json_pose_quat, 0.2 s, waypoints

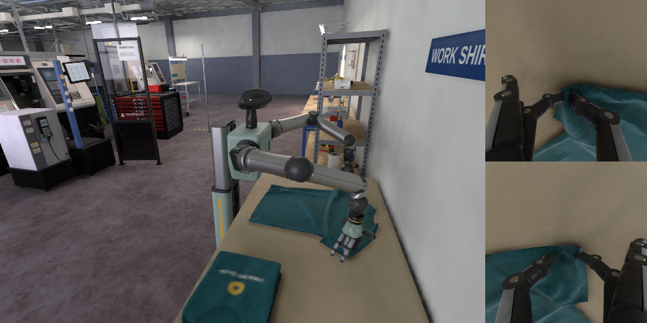R 587 -312 32, 0 0 -100, -62 -78 0, 37, tips 0 -28 145, 23 99 132, 0 27 147, -23 102 129. L 599 331 36, 0 -1 -100, 62 -79 0, 1, tips 0 11 142, 23 -84 143, 0 -8 143, -23 -78 145. Base. Camera 425 -1321 822, -29 89 -36, 95 29 -3
{"right": {"position": [0.587, -0.312, 0.032], "rotation": [0.000, 0.944, -0.330, 0.000], "gripper": 0.037, "thumb": [0.000, -0.028, 0.145], "index": [0.023, 0.099, 0.132], "middle": [0.000, 0.027, 0.147], "ring": [-0.023, 0.102, 0.129]}, "left": {"position": [0.599, 0.331, 0.036], "rotation": [0.003, 0.945, 0.326, -0.003], "gripper": 0.001, "thumb": [0.000, 0.011, 0.142], "index": [0.023, -0.084, 0.143], "middle": [0.000, -0.008, 0.143], "ring": [-0.023, -0.078, 0.145]}, "base": [0.000, 0.000, 0.000]}

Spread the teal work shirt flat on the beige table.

{"right": {"position": [0.578, -0.324, 0.039], "rotation": [0.002, 0.942, -0.336, 0.002], "gripper": 0.036, "thumb": [0.000, -0.028, 0.146], "index": [0.023, 0.102, 0.129], "middle": [0.000, 0.026, 0.147], "ring": [-0.023, 0.103, 0.129]}, "left": {"gripper": 0.000, "thumb": [0.000, -0.014, 0.128], "index": [0.023, -0.089, 0.140], "middle": [0.000, 0.027, 0.119]}, "base": [0.001, 0.000, 0.000]}
